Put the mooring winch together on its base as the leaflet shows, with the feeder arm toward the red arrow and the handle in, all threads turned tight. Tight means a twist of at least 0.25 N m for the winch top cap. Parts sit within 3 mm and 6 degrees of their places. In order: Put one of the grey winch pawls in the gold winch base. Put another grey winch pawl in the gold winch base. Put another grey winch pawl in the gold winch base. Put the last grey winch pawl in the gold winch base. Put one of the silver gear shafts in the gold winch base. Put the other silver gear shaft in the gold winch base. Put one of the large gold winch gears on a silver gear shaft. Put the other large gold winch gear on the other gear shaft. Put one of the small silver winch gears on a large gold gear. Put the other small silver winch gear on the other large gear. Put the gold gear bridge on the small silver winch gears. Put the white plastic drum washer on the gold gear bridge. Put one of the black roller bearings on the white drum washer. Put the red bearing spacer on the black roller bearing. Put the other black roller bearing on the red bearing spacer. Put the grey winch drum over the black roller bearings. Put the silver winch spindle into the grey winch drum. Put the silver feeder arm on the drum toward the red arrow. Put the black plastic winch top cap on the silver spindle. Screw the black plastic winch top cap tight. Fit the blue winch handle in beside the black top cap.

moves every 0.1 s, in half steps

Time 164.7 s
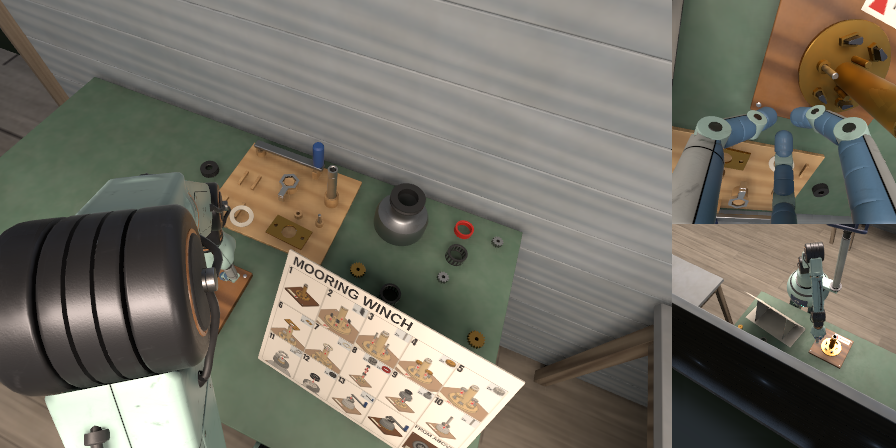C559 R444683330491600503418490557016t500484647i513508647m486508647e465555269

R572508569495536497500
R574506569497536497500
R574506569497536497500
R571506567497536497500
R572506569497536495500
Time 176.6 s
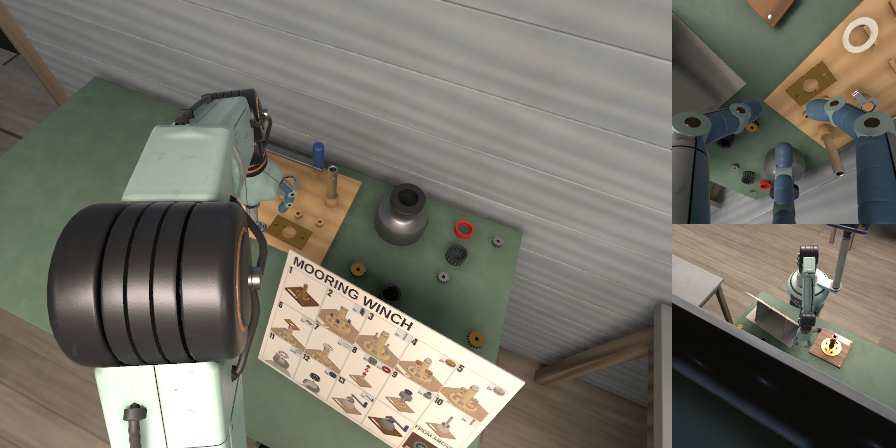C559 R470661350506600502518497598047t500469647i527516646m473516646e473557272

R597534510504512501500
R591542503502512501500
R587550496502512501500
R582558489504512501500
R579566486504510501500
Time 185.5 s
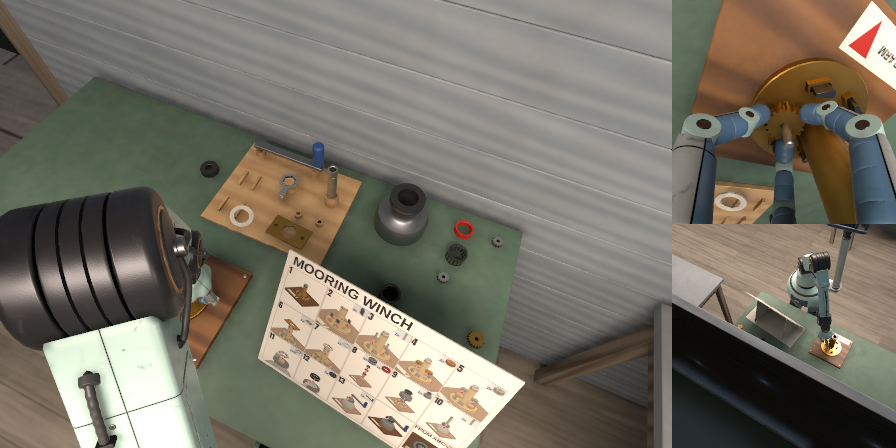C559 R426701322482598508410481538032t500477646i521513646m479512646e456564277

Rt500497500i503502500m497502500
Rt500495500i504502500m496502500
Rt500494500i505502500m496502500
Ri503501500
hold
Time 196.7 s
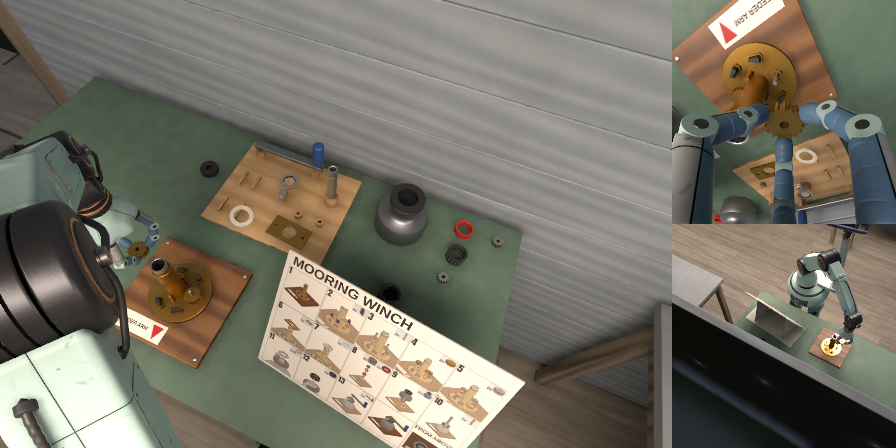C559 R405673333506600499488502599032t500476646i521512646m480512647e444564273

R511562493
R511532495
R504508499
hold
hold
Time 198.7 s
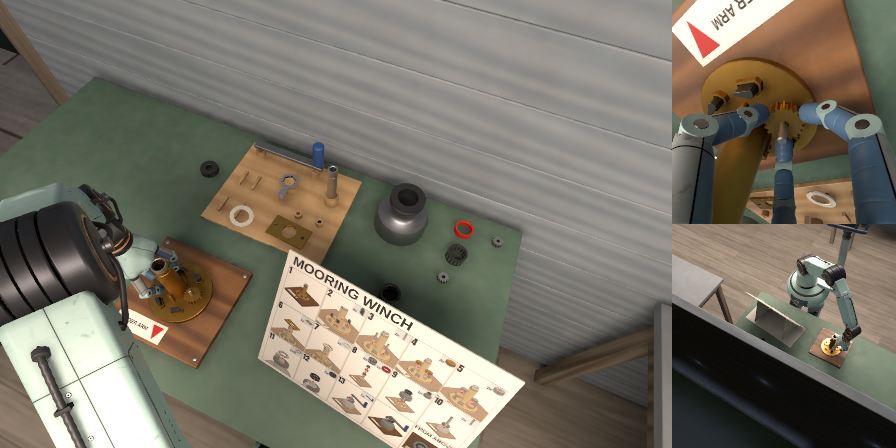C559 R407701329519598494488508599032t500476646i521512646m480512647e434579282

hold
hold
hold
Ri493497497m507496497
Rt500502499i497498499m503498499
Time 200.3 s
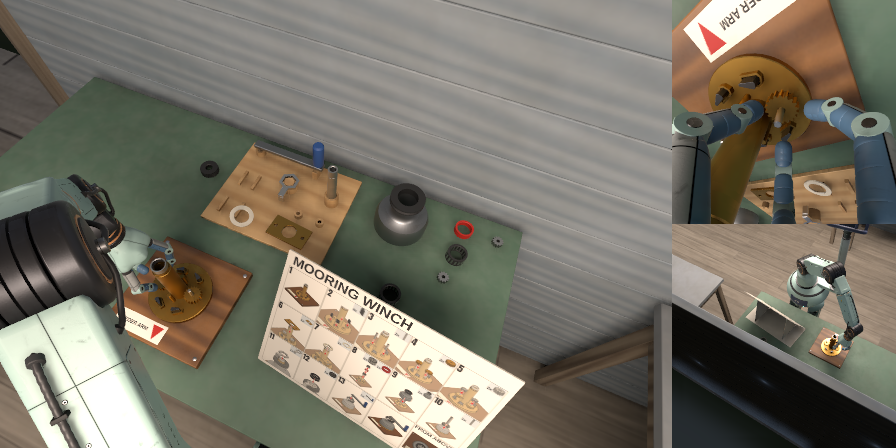C559 R405693330518598495488508599044t500470647i526514647m474515646e435576280

R487462505
R494486501
hold
hold
R500470500t500502500i498499500m502499500
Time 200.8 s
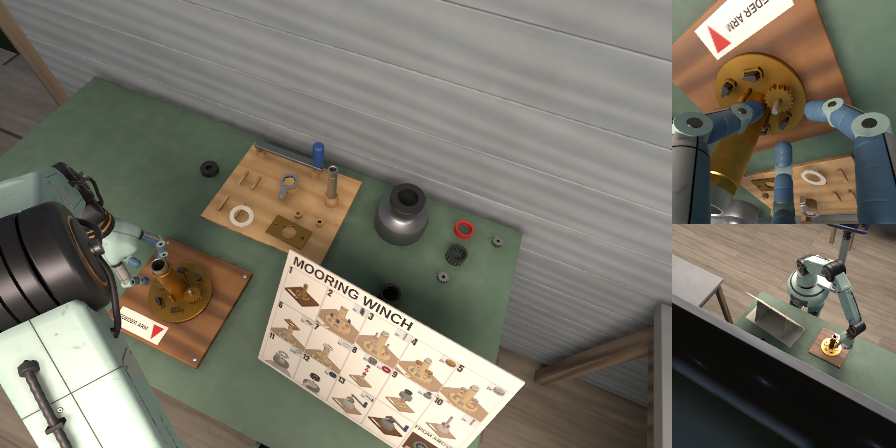C559 R403688331518598495488508599044t500470647i526515647m474515646e435575279

R500436500t500502499i497498499m503499499
R506412501t500506499i493496498m507496498
R517402502t500501500i499499500m501500500
R530398505500502500500t500504499i496498499m504498499
R543404508500504500500t500500501i500500501m500500501
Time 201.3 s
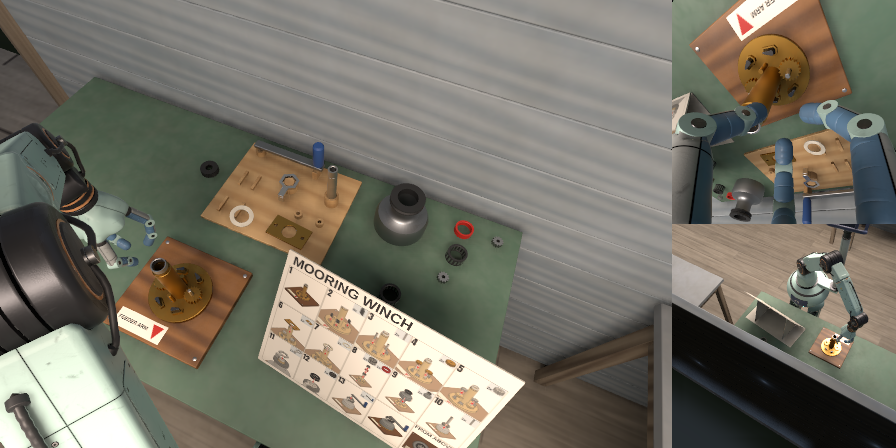C559 R407665332518598495489507599035t500474646i522512646m478513646e442564272

R562416510500506500500t500504499i495498499m504497499
R577430513502508501500t500500501i499500500m500500501
R590448518502508501500t500499501i502501501m498501501
R599462520502508501500
R601478519502510501500
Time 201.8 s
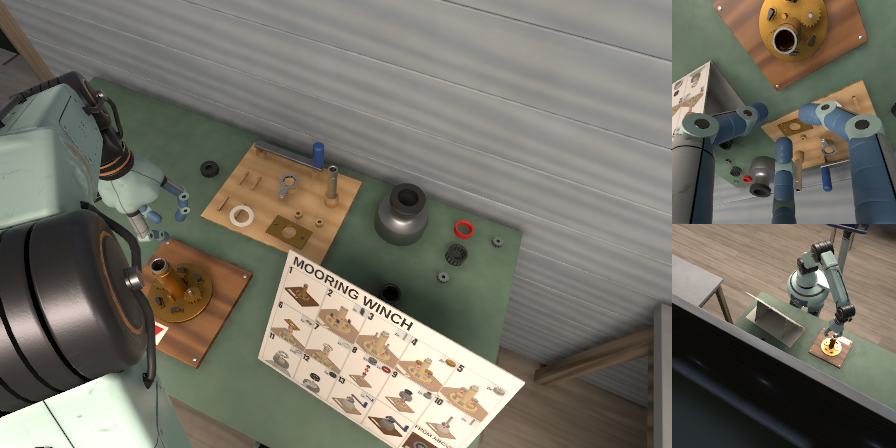C559 R429647336515599496495505600034t500475647i521512646m478512646e456554265

R604490521504510501500
R605496520504508501500
R605498520502508501500
R606500522504510501500
R607502520504510501500
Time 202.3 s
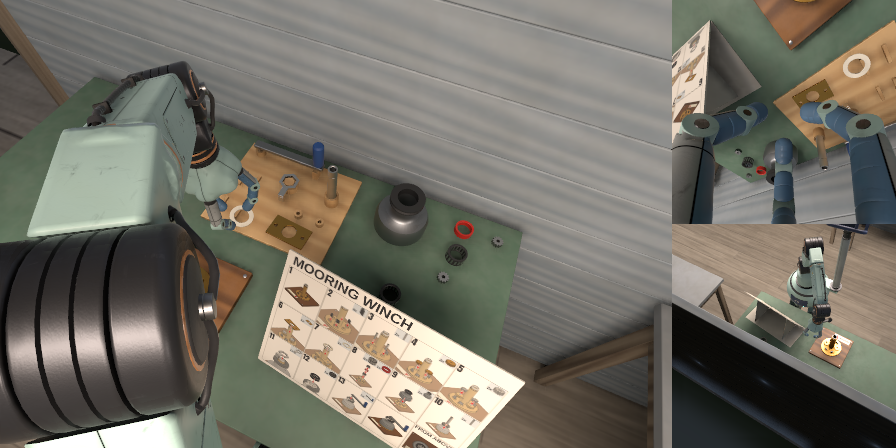C559 R458646341512599498504501600035t500474647i522513647m478513647e468551263

R605500518504510501500
R605500520502510501500
R605500520502510501500
R607502520504508501500
R609508517504508501500
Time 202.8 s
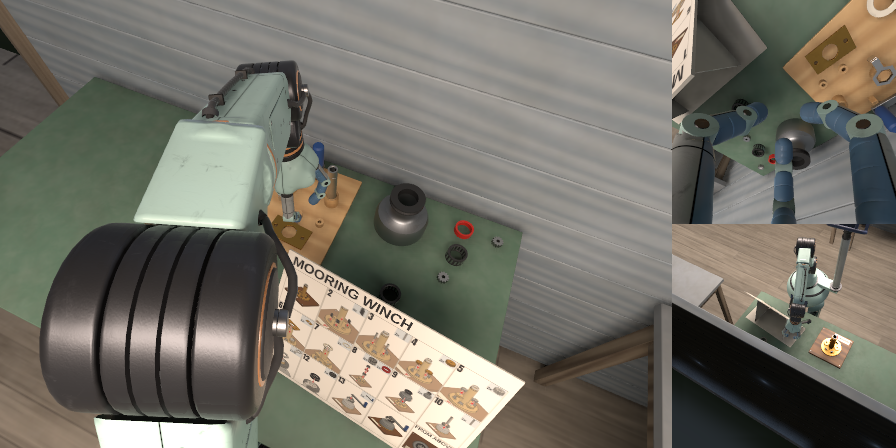C559 R487646347509600500513499599035t500474647i522513647m478513647e478552265

R606514514504510501500
R604520513504510501500
R605528508502510501500
R604536504502510501500
R599544501502508501500
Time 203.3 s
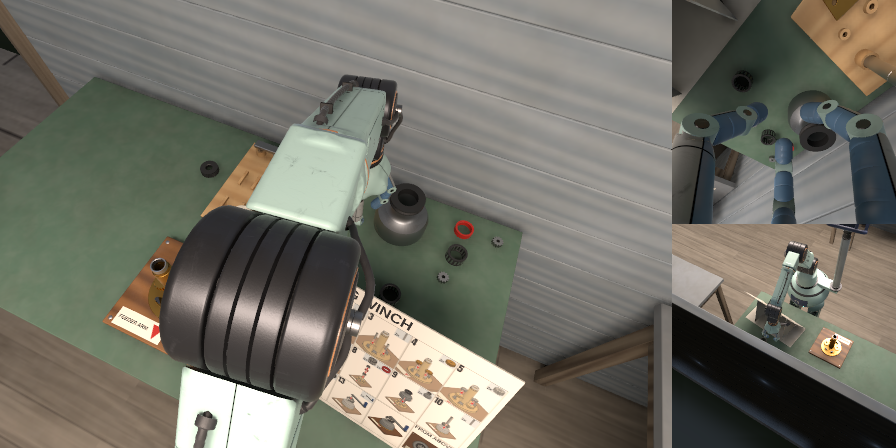C559 R516653349507600502523497597036t500474647i522513647m478513647e490557270

R594550498504508501500
R591556493504508501500
R588562490504508501500
R583568487502508501500
R579570486502508501500
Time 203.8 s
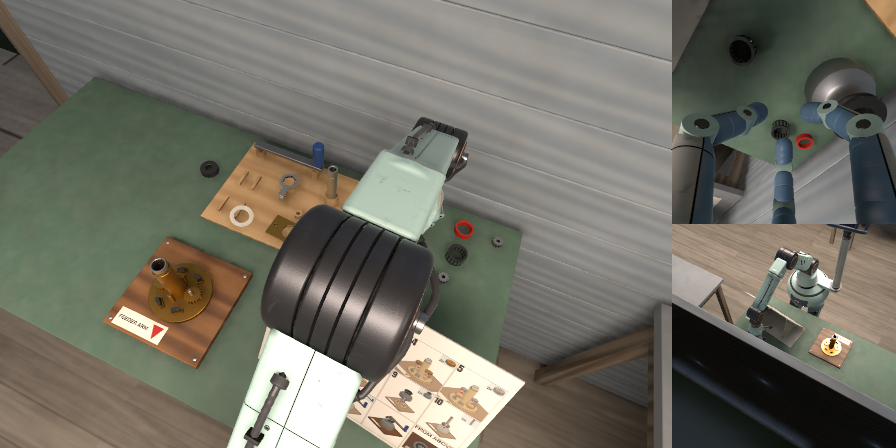C559 R541669347505600504530495595036t500474647i522513647m478513647e503566275

R578574484502508501500
R576574482502506501500
R576574482502506501500
R574576483502506500500
R568574484502506500500
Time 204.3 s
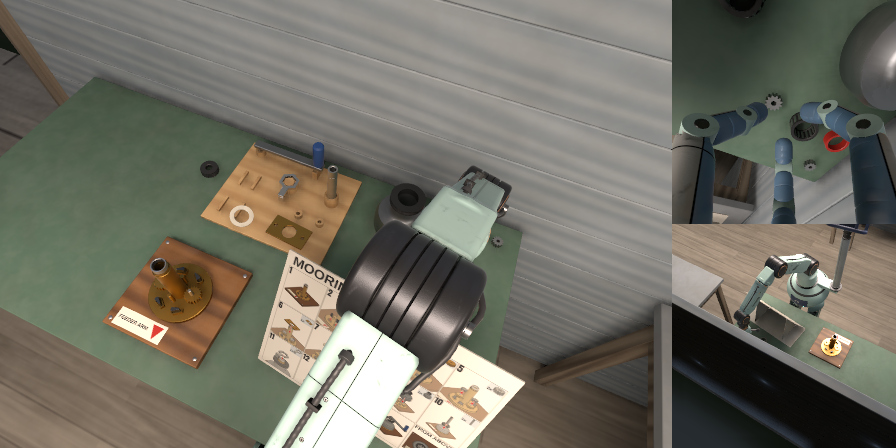C559 R562690342503600505536494593036t500474647i522513647m478513647e517579279

R545566489502504500500
R521556495502502500500
R506532499
R502510500
hold
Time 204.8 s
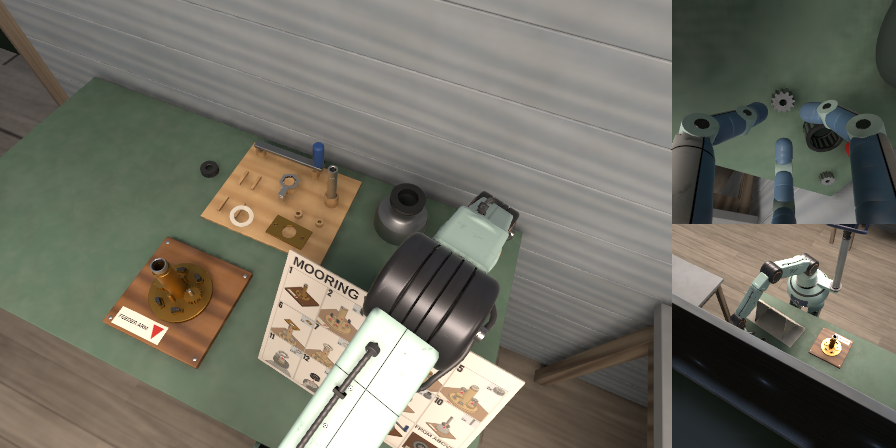C559 R569701341503600506538493592036t500474647i522513647m478513647e523587281

hold
R498522500
R499546502
R499552504500502500500
R500542502
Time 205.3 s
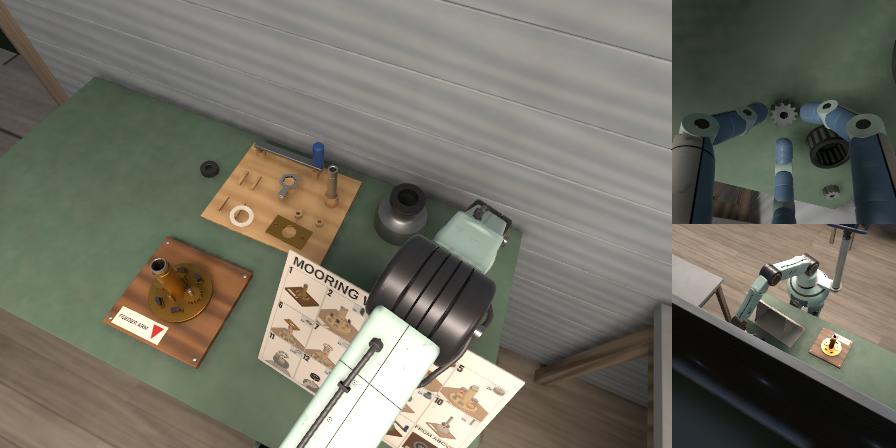C559 R568709341503600506539493592036t500474647i522513647m478513647e524592283

R500524500
hold
Rt500499500
hold
Rt500505500i496497500m504498500
Rt500505500
R500504500i495497500m504498500
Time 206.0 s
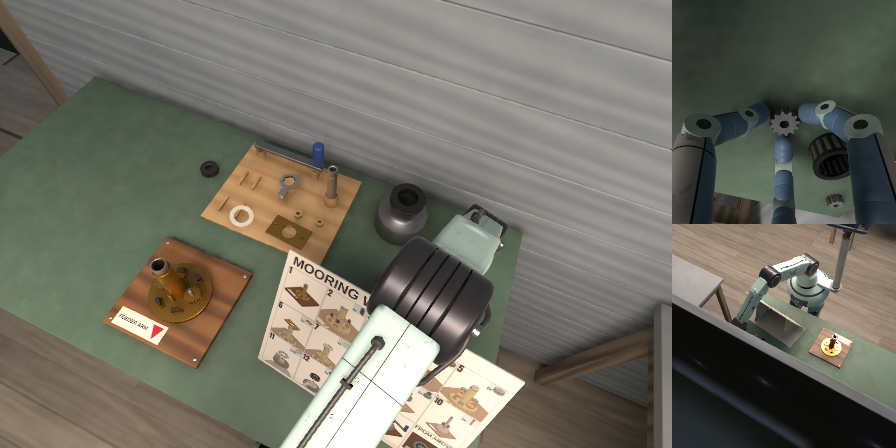C559 R568712341503600506539493592030t500478647i520511647m480512647e524594284

Rt500505500i495498500m504498500
Ri495498500m504498500
Rt500505500i495497500m504498500
Rt500501500i497498499m502499499
Rt500504498i493496496m506496497
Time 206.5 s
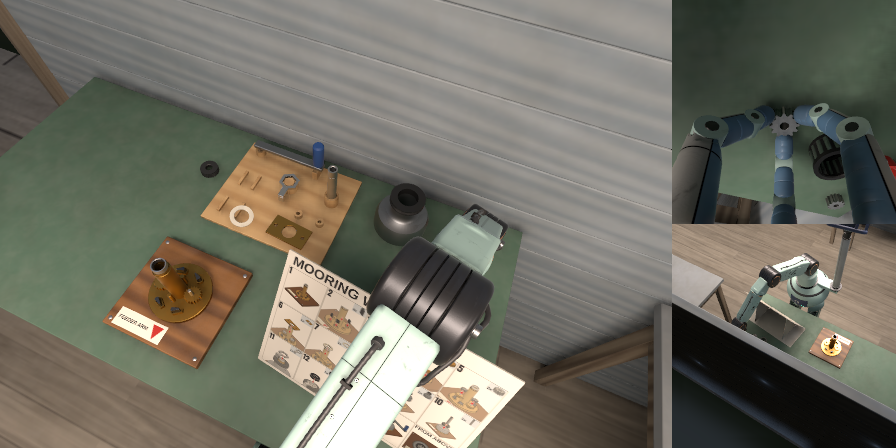C559 R568711341503600506539493592023t500481647i516510648m483510647e524594284

R500502500t500506496i490494494m509495495
R500490500i491495495
R500476500i492495496
R500470500
R500472500
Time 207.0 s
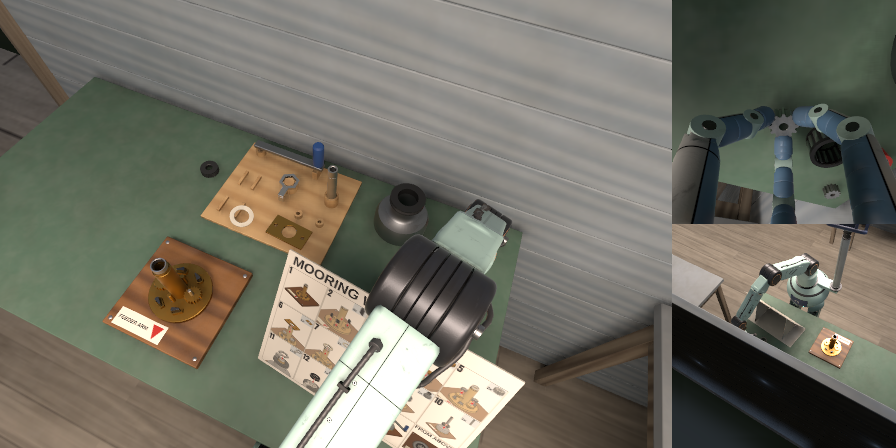C559 R568707341503600506539493592021t500481646i515509647m483509646e524591283

R500484500
hold
hold
hold
R471488509500490500500
R443474518500480500500
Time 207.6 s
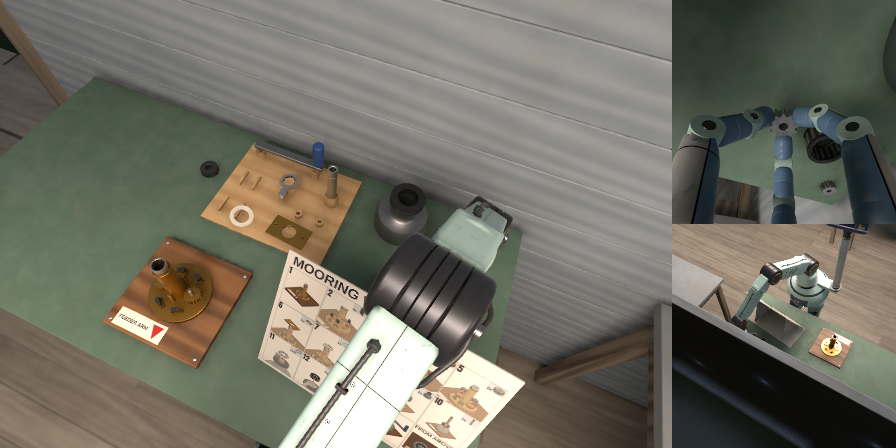C559 R566705342503600507536493593021t500481646i515509647m483509646e522589283

R419466523498476500500
R406462528498472500500
R404458529498468500500
R404458529498468500500
R402458529498470500500
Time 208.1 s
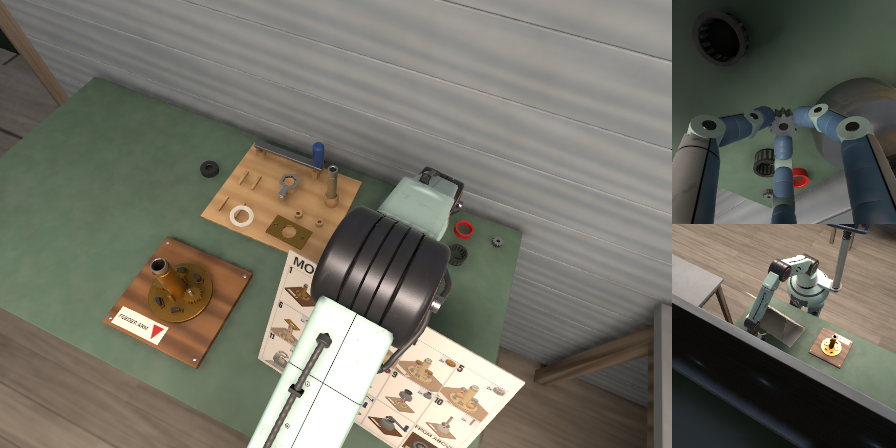C559 R541694349502600506509494599021t500481646i515509647m483509646e508578284

R402460527499470502500
R400458528499468502500
R401460523498468500500
R399464516498468500500t500506498i493494496
R395466508499466502500
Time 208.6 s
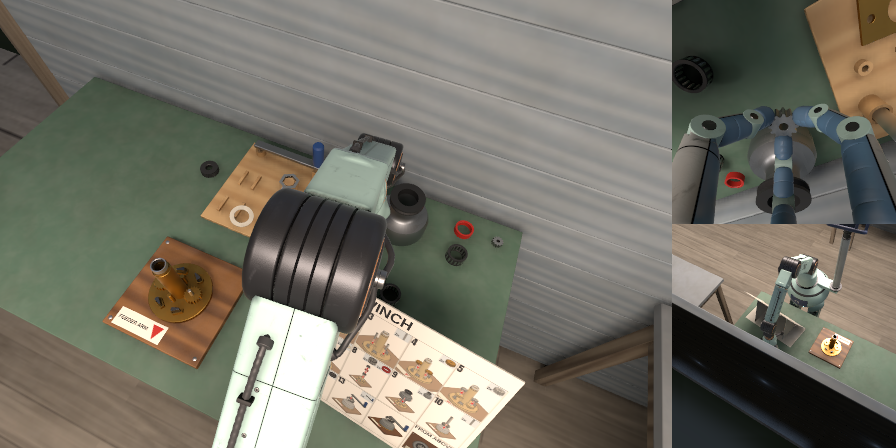C559 R514683356500600505480496598021t500481646i515509647m483509646e494571283

R395470500500466502500
R397474491500466502500
R395476484499464502500
R396480475499466502500
R398486467500466502500
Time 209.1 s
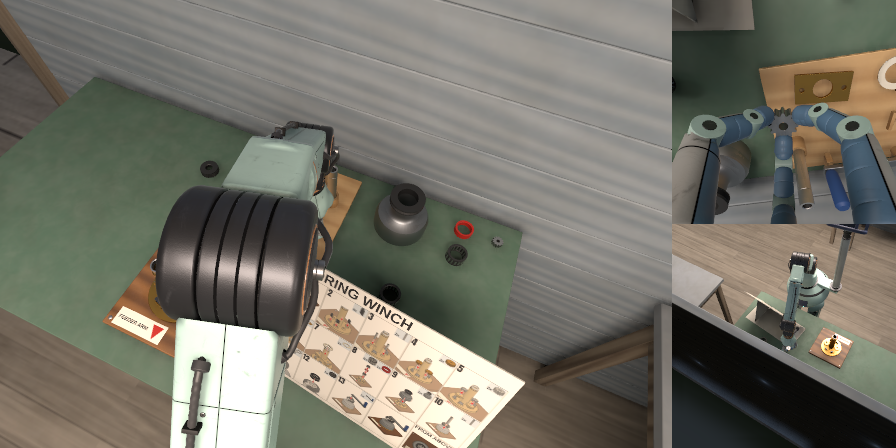C559 R484676353497600504448495586021t500481646i516508647m484509646e481563279

R400490458500466502500m507496497
R404494451499468502500
R407496446499468502500
R408498442500470502500
R408500440500470502500
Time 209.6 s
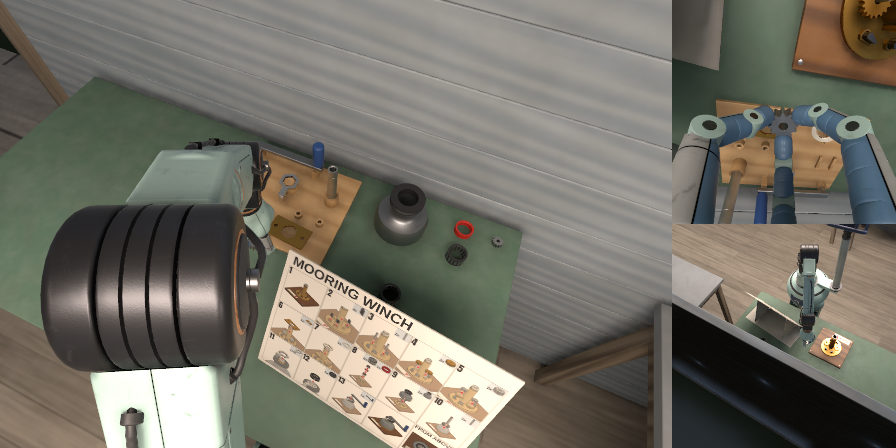C559 R458674339496600503425494566021t500481646i516508647m484509646e471556270

R407500438499468502500
R408500440499468502500
R409504443500470502500
R418514449500474502500
R442532471499484502500
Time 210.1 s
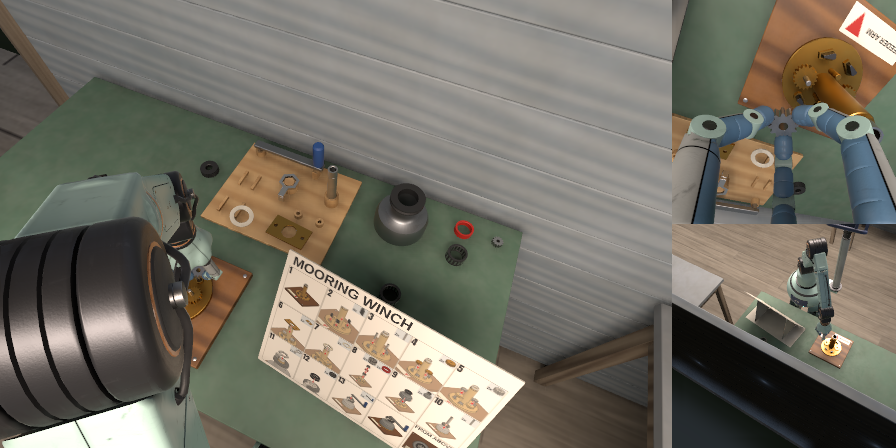C559 R433675323494600503409494542021t500481646i516508647m484509646e462552264

R466544494499492502500
R486532503
R496510501
hold
hold
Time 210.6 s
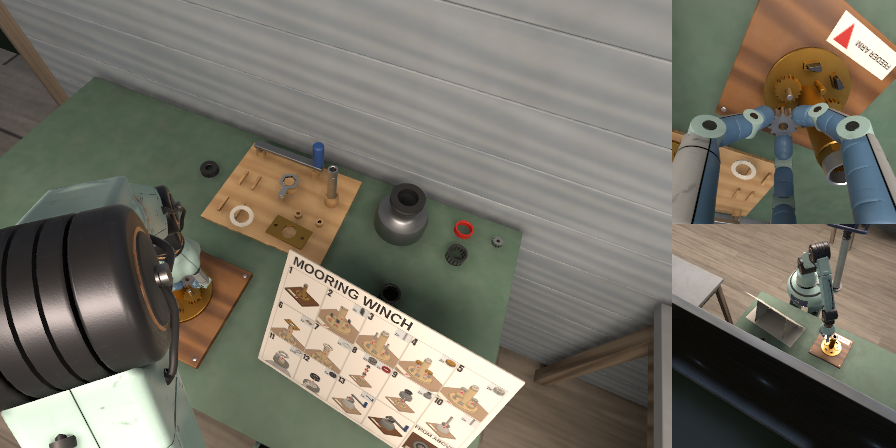C559 R428682322493600502408493539021t500481646i516508647m484509646e458555267

R491520498502500500500
R483538496
R485540497
R494532499
R500528498t500507497i492496496m506495497
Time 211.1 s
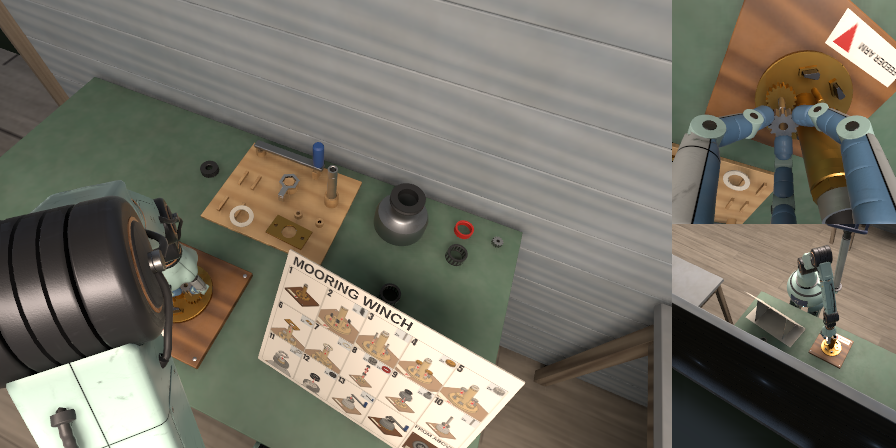C559 R425690322493600502408493539021t500481646i516508647m484509646e455559272

R500520500
R500516500
R500514500502500501500
R501516498504500509500
R501518498506500515500
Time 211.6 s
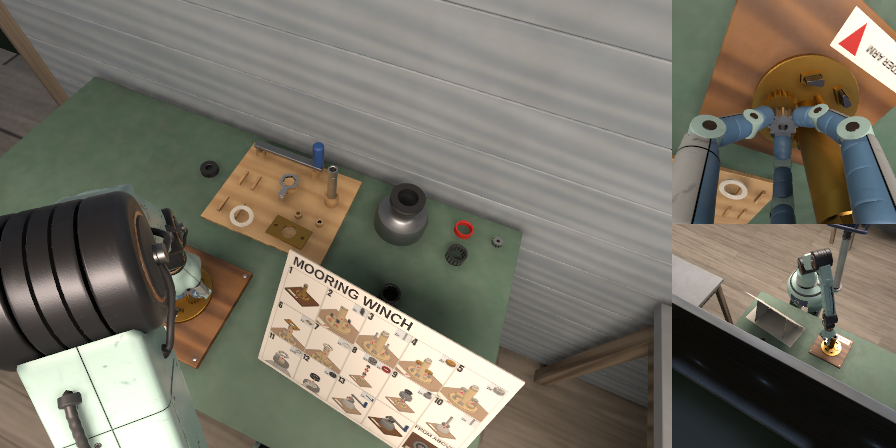C559 R425695322490599504408490538021t500481646i515509646m483508646e455561274

R502518500506500515500
R502518501505500511500i494495497m508497497
hold
R500504500500500502500
R498502500
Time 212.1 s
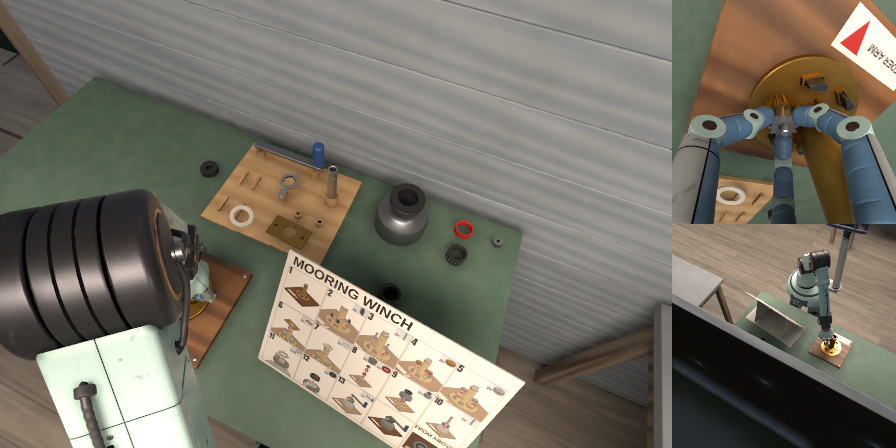C559 R426698322482598507410481538021t500481646i516509646m483509646e457562276

hold
hold
R498502500
hold
hold
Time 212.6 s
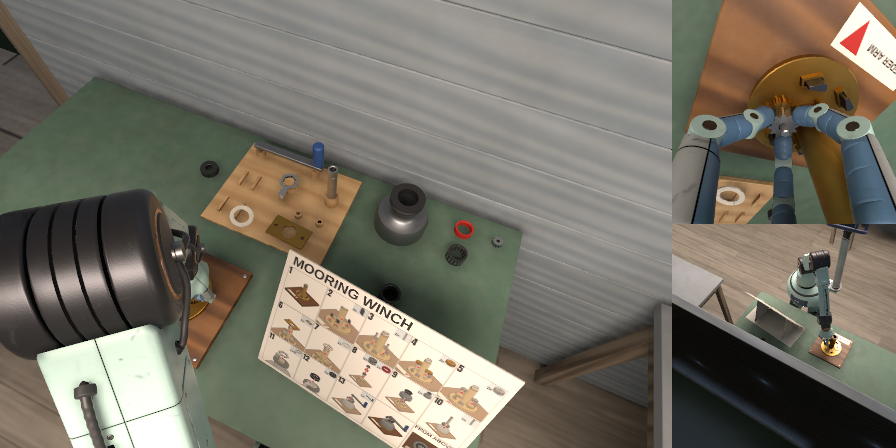C559 R426698322482598507410480538021t500481646i516509647m483509646e457562276

Rt500503499i496497498m504498499
Rt500500499i499500500m501500500
Rt500498500i502501500m498501500
Rt500496500i504502500m496502500
R498502499t500496500
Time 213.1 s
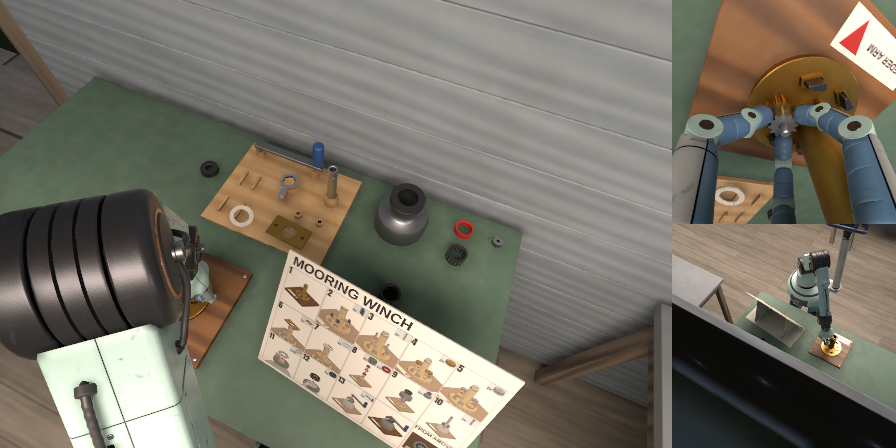C559 R425698322482598507410480538026t500479646i517510647m481510647e457562276

Ri504503500
Rm499501500
Rm499501500
R504490499t500499501
R509468496
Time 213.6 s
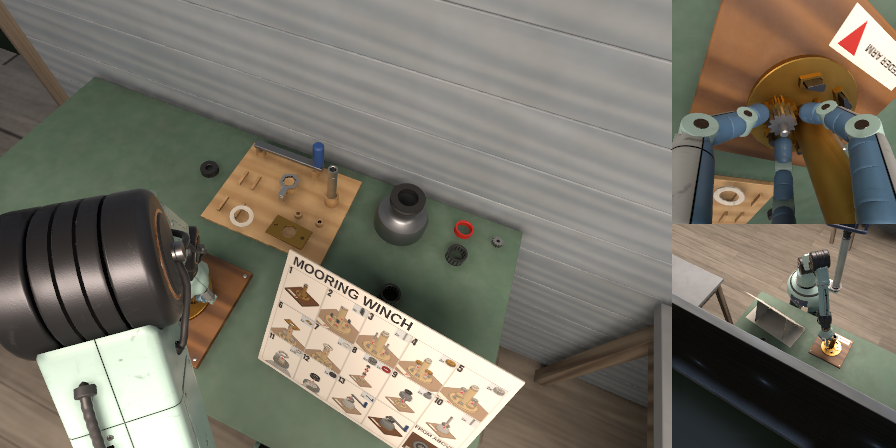C559 R426697321481598507410480538033t500476646i521512647m479512647e457561275

R513454493m500501500
R517454492
R515468494
hold
hold
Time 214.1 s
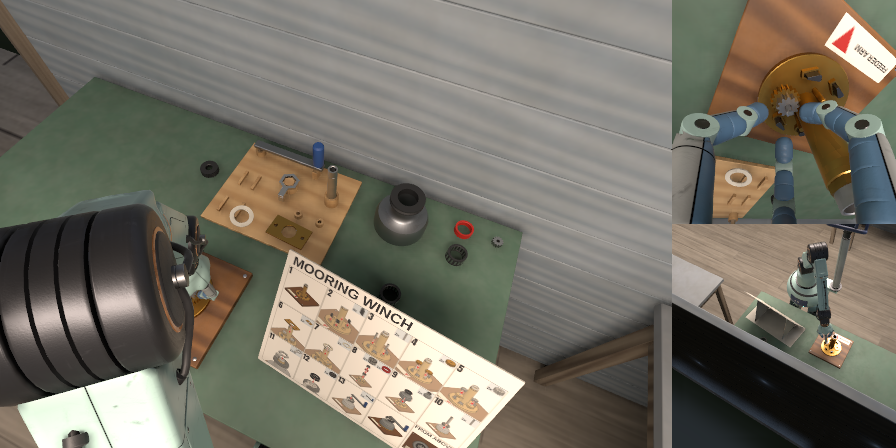C559 R429688320482598507410481538034t500475647i521512647m479512647e461556268

hold
hold
R519478512501504498500t500506500i495497500m505497500
R539456526501508496500
R556442536501510496500t500506500
